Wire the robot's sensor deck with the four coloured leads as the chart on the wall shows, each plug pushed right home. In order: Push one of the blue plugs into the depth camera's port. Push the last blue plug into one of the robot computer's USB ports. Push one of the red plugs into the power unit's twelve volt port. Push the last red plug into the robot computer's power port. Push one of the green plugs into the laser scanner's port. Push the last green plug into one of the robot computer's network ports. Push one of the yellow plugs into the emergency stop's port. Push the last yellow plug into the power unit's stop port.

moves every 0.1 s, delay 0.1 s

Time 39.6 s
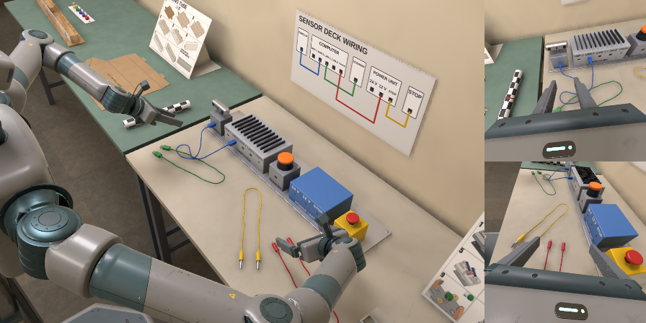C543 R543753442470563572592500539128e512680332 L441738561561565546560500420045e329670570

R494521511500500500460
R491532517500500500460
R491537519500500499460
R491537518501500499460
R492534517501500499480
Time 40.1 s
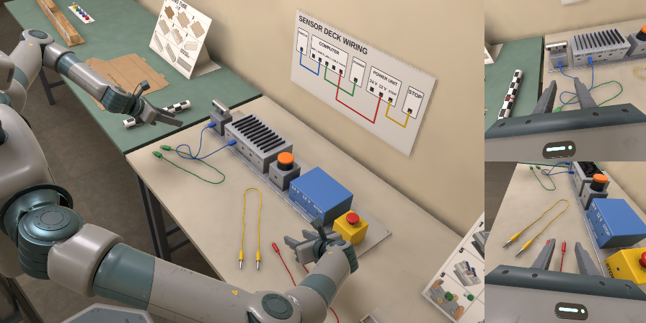C543 R540764447470563572592500539040e512685337 L441738561561565546560500420045e329670570

R493528513
R494522510
R496513505
hold
R499501500
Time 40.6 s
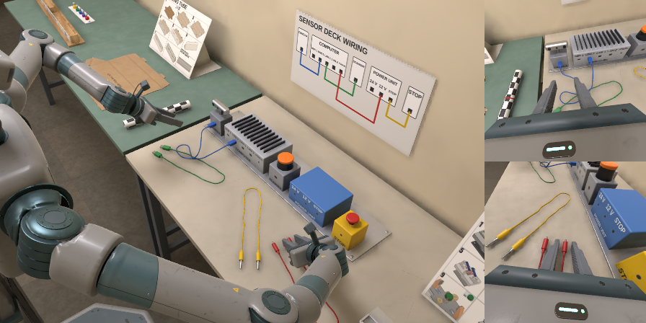C543 R538774452470562572592499539031e512692343 L441738561561565546560500420045e329670570

R499499500500500500470
hold
hold
hold
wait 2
R500486500500501500500e502490498
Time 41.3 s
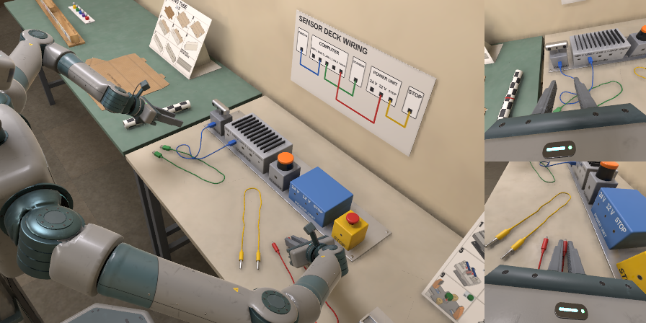C543 R538774452470562572592500539012e512693343 L441738561561565546560500420045e329670570

R500473501501502500500e503483493
R499462505504508501500
R498460509507513502500
R497465514510518503500
R496471517511520503500
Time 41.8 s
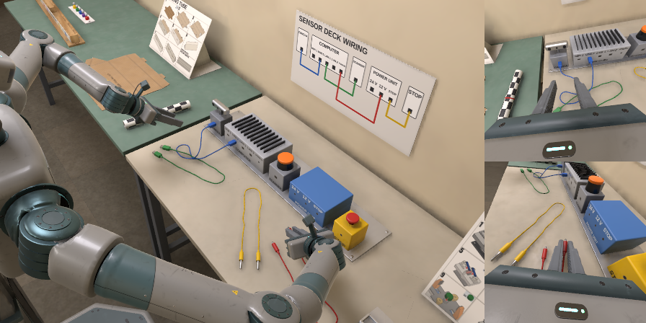C543 R538763454477559578596499529012e512687338 L441738561561565546560500420045e329670570

R496479518511521502500
R496483519511522501500
R496488519509522501500
R496491518508523500500
R497493518506523499500
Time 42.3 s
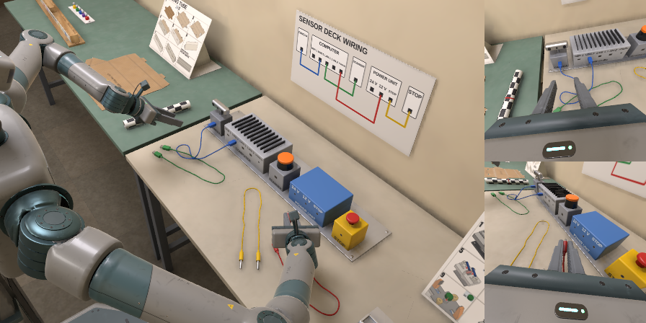C543 R537756462501546589600500499012e510687330 L441738561561565546560500420045e329670570

R497494517505524499500
R498496516502524500500
R499498514500524500500
R501500512497524501500
R503502511495524501500
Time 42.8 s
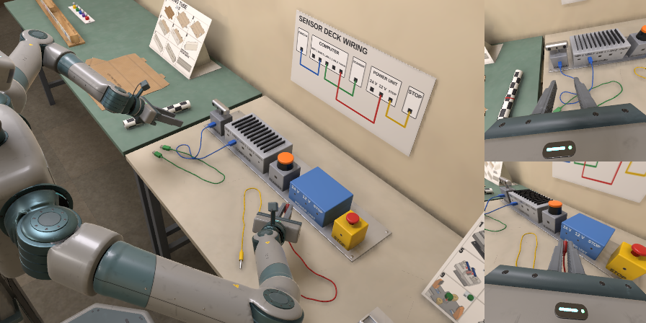C543 R536754469531542585594500466012e513682337 L441738561561565546560500420045e329670570

R504504509494524503500
R504505508493523504500
R505507507492522505500
R506507506491522506500
R507508504491522507500
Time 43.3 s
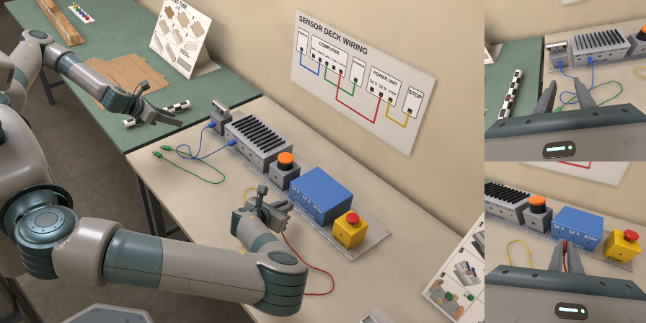C543 R538756473554551567578500437012e517678355 L441738561561565546560500420045e329670570

R508508503492521507500
R511511504494516506500
R514512507496511505500
R516512509
R515511509
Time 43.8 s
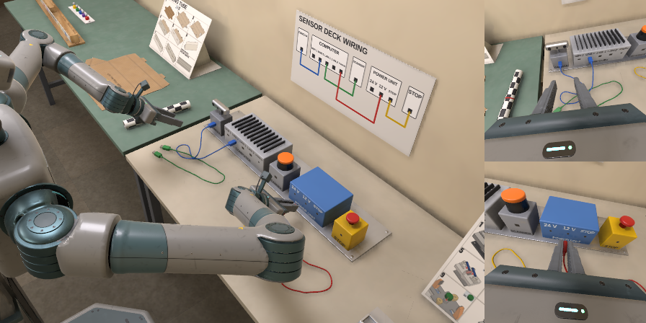C543 R543761476563562547561499420012e518677371 L441738561561565546560500420045e329670570

R510507506
R504503503500500500500
hold
R500499499
hold
hold
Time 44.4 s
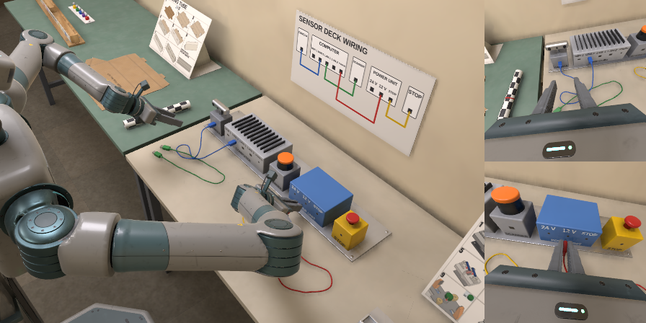C543 R546763478563563546560499420012e518678375 L441738561561565546560500420045e329670570

hold
hold
hold
hold
R500499498
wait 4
R502499499
R504498499
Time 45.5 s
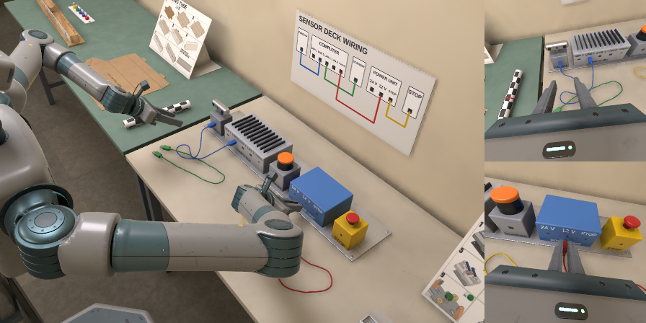C543 R546763478563562546560499420012e518678374 L441738561561565546560500420045e329670570

R506498499
R506498500
R506499501
R505499503
R505499503
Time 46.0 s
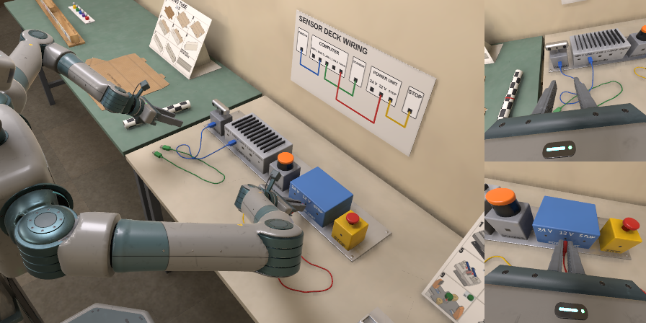C543 R549763479563563546560499420012e518678375 L441738561561565546560500420045e329670570

R505499503
R506499503
R507499504501501499500
R508499505
R509499505
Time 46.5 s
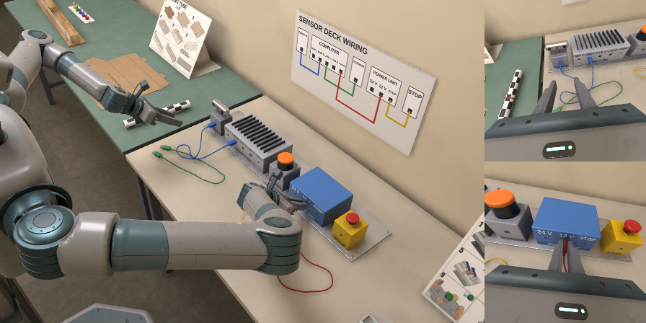C543 R550763480563563546559499420012e518678376 L440738561561565546560500420045e329670570

R510499506
R510499505
R512499506
R514499508
R501500499501500499500
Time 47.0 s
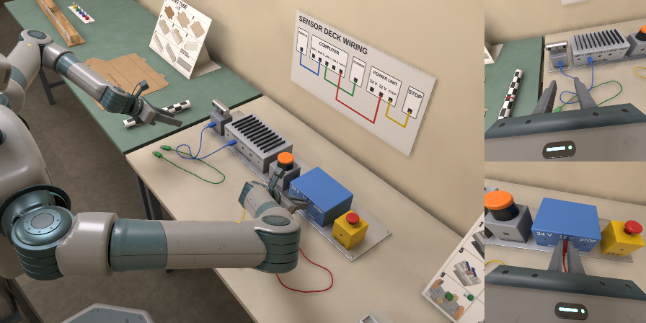C543 R551763480562564546559500419012e518677377 L440738561561565546560500420045e329670570

hold
R499499498
hold
hold
hold
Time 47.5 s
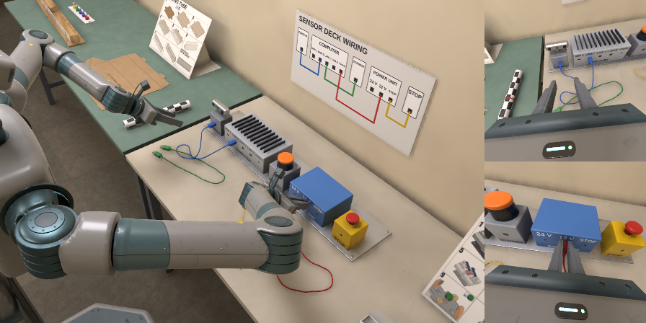C543 R551763481563563546559500420012e518678376 L441738561561565546560500420045e329670570

R499498499500500499500
R498498498
hold
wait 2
R499498499
hold
